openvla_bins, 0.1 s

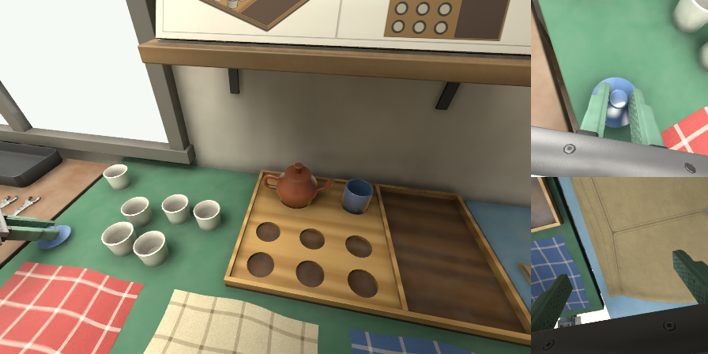R 522 106 153, 0 76 64, 98 13 -15, 110. L -435 106 484, 44 27 86, 74 43 -51, 22. Base. Head 12 40. Camera 1205, 0 -76 -64

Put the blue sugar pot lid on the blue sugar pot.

128 128 128 128 128 128 255 128 128 128 128 128 128 48 128 128 128 128 128
